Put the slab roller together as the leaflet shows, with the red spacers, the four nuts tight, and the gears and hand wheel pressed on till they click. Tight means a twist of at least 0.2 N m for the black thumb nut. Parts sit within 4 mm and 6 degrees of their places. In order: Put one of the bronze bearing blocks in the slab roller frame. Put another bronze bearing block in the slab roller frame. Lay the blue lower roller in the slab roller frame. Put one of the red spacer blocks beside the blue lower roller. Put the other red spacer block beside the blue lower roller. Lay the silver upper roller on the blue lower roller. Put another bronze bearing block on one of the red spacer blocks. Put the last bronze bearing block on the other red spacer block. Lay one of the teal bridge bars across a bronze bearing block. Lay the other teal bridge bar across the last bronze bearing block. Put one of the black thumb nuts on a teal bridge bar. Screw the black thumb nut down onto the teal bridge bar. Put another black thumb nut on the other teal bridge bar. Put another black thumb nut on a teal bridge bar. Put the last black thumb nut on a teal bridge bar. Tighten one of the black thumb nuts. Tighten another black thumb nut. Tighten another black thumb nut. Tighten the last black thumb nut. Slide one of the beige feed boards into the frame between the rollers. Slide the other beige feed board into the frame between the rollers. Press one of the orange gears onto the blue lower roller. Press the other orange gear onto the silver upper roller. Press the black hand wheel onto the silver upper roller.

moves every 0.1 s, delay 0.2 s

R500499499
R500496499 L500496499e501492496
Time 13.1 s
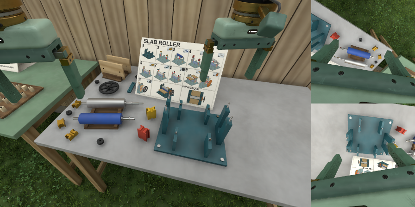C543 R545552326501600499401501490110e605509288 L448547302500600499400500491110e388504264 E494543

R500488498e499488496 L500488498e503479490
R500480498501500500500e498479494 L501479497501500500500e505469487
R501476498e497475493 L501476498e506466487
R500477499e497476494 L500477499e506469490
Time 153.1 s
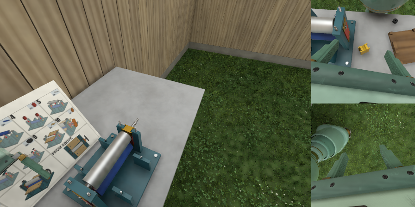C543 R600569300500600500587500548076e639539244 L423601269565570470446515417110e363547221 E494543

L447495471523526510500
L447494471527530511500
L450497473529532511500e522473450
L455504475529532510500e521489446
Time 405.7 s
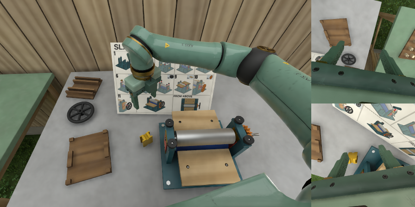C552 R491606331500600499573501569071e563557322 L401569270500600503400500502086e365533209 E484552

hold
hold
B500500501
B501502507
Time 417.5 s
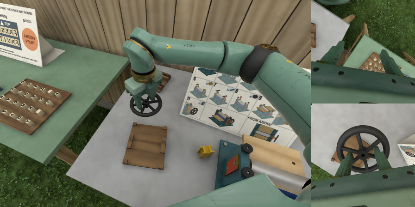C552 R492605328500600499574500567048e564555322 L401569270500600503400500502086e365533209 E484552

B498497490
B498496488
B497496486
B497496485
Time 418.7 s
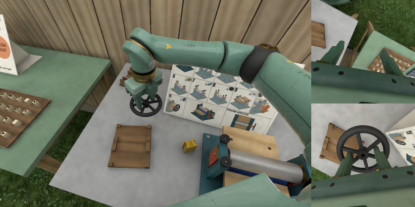C552 R492605328500600499574501567048e565555321 L401569270500600503400500502086e365533210 E484552

B498497490
B498498493
hold
B500500499
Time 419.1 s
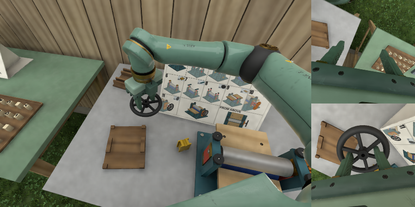C552 R492605328500600499574501567048e564555321 L401569270500600503400500502086e365533209 E484552

B500500498
B499499495
B499498492
B498497490
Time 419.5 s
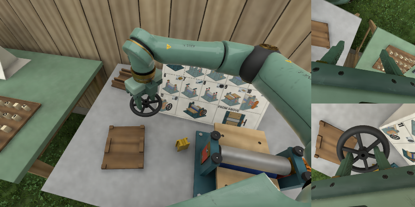C552 R492605328500600499574500567048e565555321 L401569270500600503400500502086e365533209 E484552

B498496488
B497496486
B497495484
B497495483
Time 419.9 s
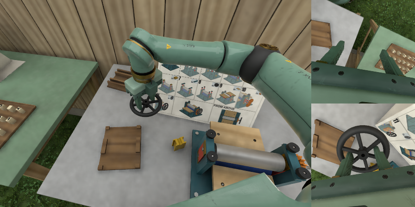C552 R492605328500600499574500567048e564555322 L401569270500600503400500502086e365533209 E484552

B497495483
B496495483
B496495483
B497496484
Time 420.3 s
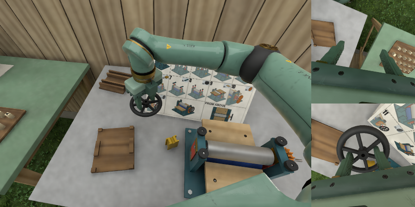C552 R492605328500600499574501567048e565555321 L401569270500600503400500502086e365533210 E484552

B498496485
B498496487
B498497490
B498498493
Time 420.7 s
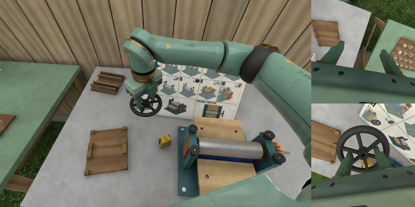C552 R492605328500600499574501567048e564555322 L401569270500600503400500502086e365533209 E484552

B499499495
hold
B500499498
B499498496
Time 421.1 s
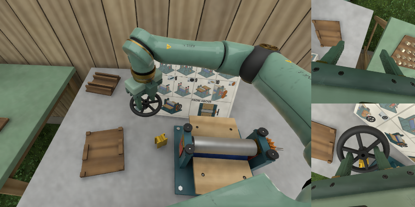C552 R492605328500600499574501567048e564555322 L401569270500600503400500502086e365533209 E484552

B498498493
B498497490
B498496487
B497496485
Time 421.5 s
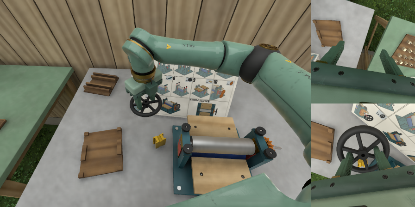C552 R492605328500600499574500567048e564555322 L401569270500600503400500502086e365533209 E484552

B497496484
B497495483
B497495483
B497495483
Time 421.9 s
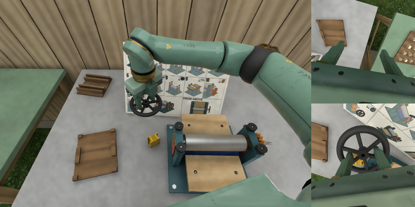C552 R492605328500600499574500567048e565555321 L401569270500600503400500502086e365533210 E484552

B497496484
B497496487
B498497489
B498497492
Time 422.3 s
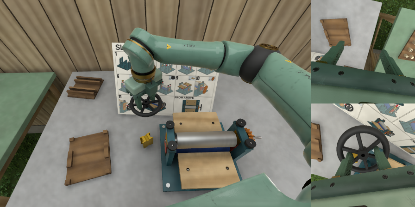C552 R492605328500600499574501567048e564555322 L401569270500600503400500502086e365533209 E484552

B499498495
hold
hold
hold
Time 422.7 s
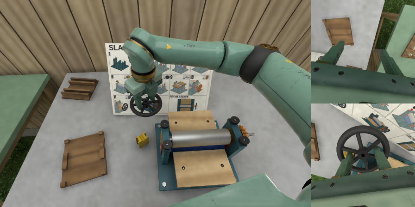C552 R492605328500600499574501567048e564555322 L401569270500600503400500502086e365533209 E484552

hold
hold
hold
hold
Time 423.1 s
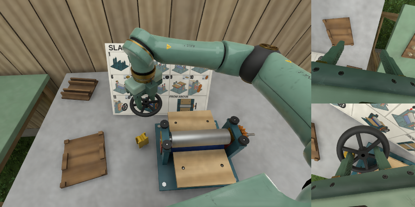C552 R492605328500600499574500567048e564555322 L401569270500600503400500502086e365533209 E484552

R508491503500500503500
R516482507499501508500
R522472513498502519500
R524465517496503528500
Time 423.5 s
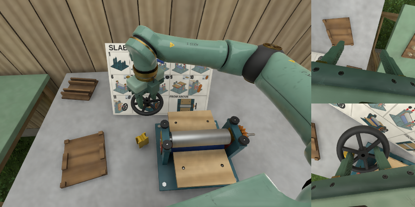C552 R495601329495600499574504567048e570555321 L401569270500600503400500502086e365533209 E484552

R525461519496504535500
R524460518496504538500
R524461516495505539500
R525461514495505539500e541526462
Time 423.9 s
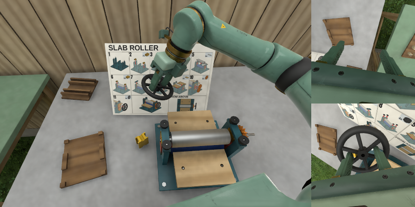C552 R504588336457590495569536562048e588559315 L401569270500600503400500502086e365533209 E484552

R527463512495505539500
R530465509494504539500
R536468506494504539500
R544473502494504539500e514533456
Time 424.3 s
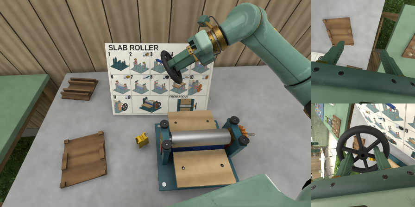C552 R516571342413549494538575553048e609572296 L401569270500600503400500502086e365533209 E484552

R553483496495504537500e507537451
R559495489495503533500e503535450
R561509482497501522500
R560521477
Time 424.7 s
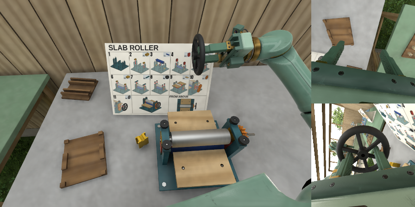C552 R534563341400505498503588547048e613582281 L401569270500600503400500502086e365533209 E484552

R557528473501499501500
R554532470501498499500
R552535467501497498500
R550537466502497497500
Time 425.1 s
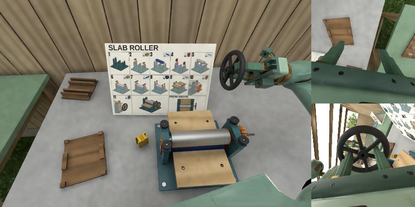C552 R561574330400493499493588546048e621584259 L401569270500600503400500502086e365533209 E484552

R548539464502497496500
R545540463502497497500
R541542461502497497500
R534542462501497498500
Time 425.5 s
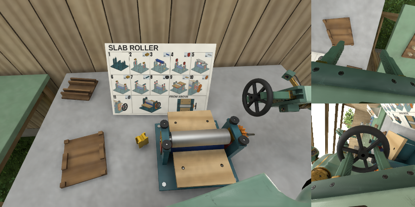C552 R581589316400497496495587549048e626579248 L401569270500600503400500502086e365533209 E484552

R520537468500498498500
R507529476
R497521485500499499500
R493513492
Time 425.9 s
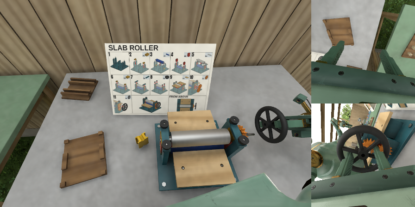C552 R590603304400500493496587550048e628576243 L401569270500600503400500502086e365533209 E484552

R495506497
R498502498
hold
hold
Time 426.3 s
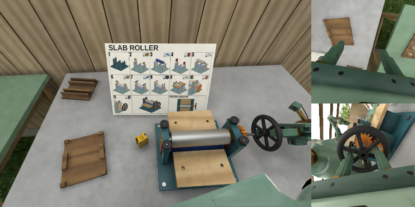C552 R589608301400500493496587550048e627577241 L401569270500600503400500502086e365533209 E484552

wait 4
R494500499
R489501498500501500500
R491500498
hold
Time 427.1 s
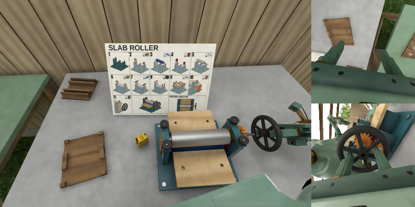C552 R588608300400500493496587550048e627577241 L401569270500600503400500502086e365533209 E484552

hold
hold
hold
hold
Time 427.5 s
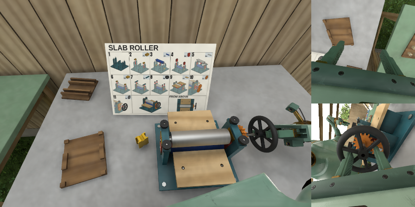C552 R585608300400500494497587550048e626578239 L401569270500600503400500502086e365533209 E484552

hold
R500500500
hold
R497500499
R495499499
R494499499
R494500499
R494500499
R495499499
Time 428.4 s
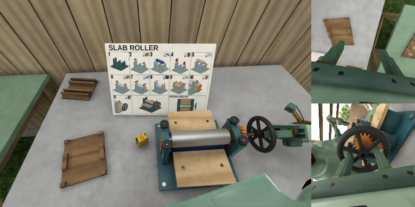C552 R583608300400500494497587550048e625579238 L401569270500600503400500502086e365533209 E484552

R495499500
R494500500
R494500499
R494499499
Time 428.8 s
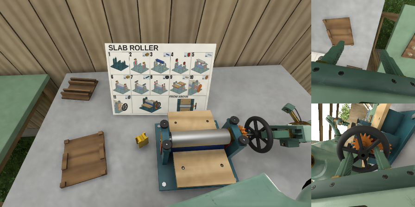C552 R582608300400500494497587550048e625580238 L401569270500600503400500502086e365533209 E484552

R494499499
R494500500
R497500500
hold
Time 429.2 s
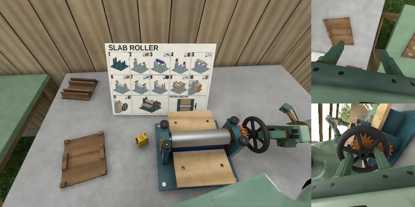C552 R579608299400500494497587550048e624581237 L401569270500600503400500502086e365533209 E484552

hold
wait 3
R497499499
R494499499
R492500499
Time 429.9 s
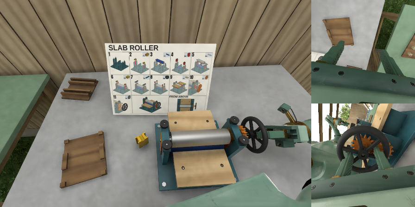C552 R578608299400500493497587550048e624581237 L401569270500600503400500502086e365533209 E484552

R491500500
R490500499
R489500499
R488500499
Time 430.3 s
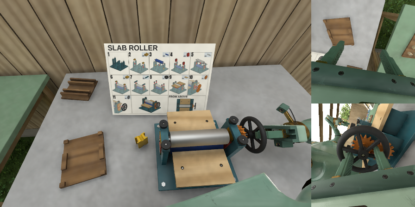C552 R577608299400500493497587550048e623582236 L401569270500600503400500502086e364533209 E484552

R488500499
hold
hold
hold
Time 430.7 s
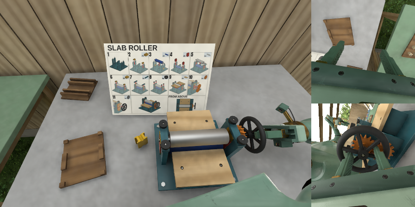C552 R576608299400500493496587550048e622582236 L401569270500600503400500502086e364533209 E484552

hold
R495499500
R494499500
R495500500
R497500500
R500500500
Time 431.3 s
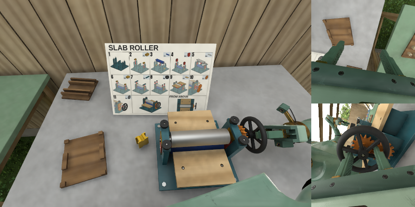C552 R577608299400500493497587550048e623582237 L401569270500600503400500502086e365533209 E484552

R503500500
hold
hold
hold
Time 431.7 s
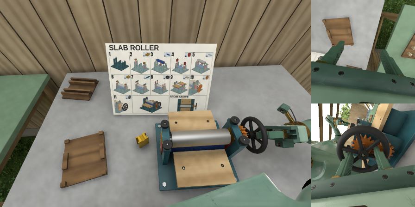C552 R578608299400500493497587550048e624581237 L401569270500600503400500502086e365533209 E484552

hold
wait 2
R503500501
R504500501
hold
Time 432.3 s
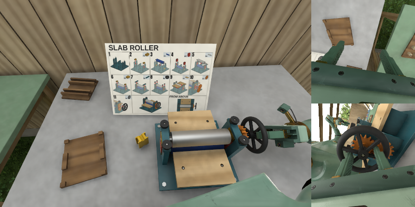C552 R578608299400500493497587550048e624581237 L401569270500600503400500502086e365533209 E484552

hold
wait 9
R501500500500500500500
hold
hold
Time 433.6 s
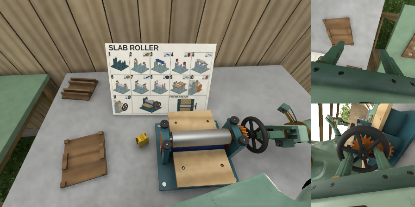C552 R578608299400500493496587550048e624581237 L401569270500600503400500502086e365533209 E484552

hold
R500500500
hold
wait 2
R500500500500500500517
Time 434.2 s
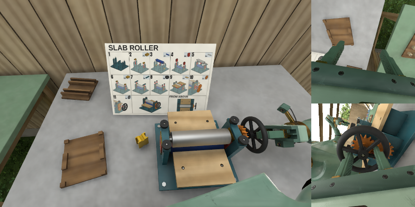C552 R578608299400500493496587550048e624581237 L401569270500600503400500502086e365533209 E484552

R502500500
R503500500500501499500
R503499500
R503499500
R513500501
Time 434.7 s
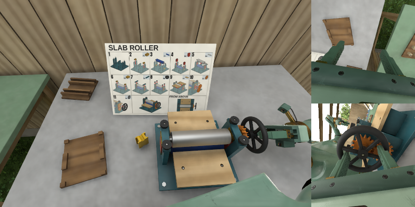C552 R579608299400501494498587550065e624581237 L401569270500600503400500502086e365533209 E484552

R524498501
R531491502
R532482502
R530476502
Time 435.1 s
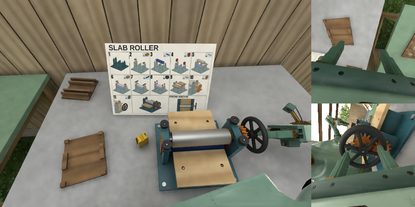C552 R586607300400501494498587550065e627577239 L401569270500600503400500502086e365533209 E484552

R527475501
R520479501
R513485500
R506492500
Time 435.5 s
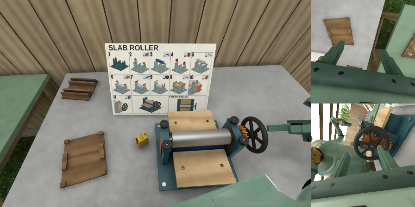C552 R598598301400501494498587550065e631569241 L401569270500600503400500502086e365533209 E484552

hold
hold
R500500500
hold
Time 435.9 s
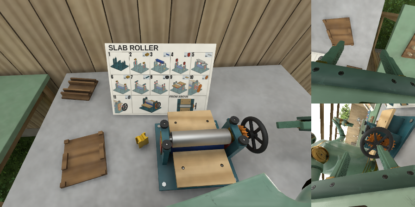C552 R600595301400501494498587550065e632568242 L401569270500600503400500502086e365533209 E484552

hold
hold
hold
hold
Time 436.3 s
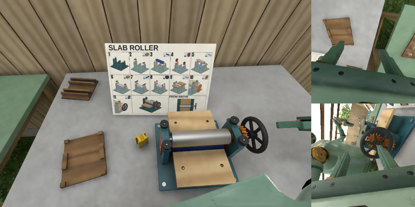C552 R600596301400501494498587550065e632568242 L401569270500600503400500502086e365533209 E484552

hold
hold
hold
hold
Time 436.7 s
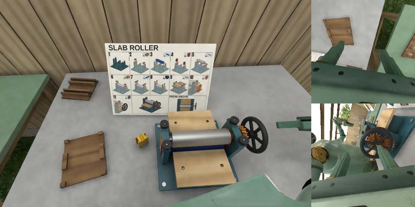C552 R600596301400501494498587550065e632568242 L401569270500600503400500502086e365533209 E484552

done
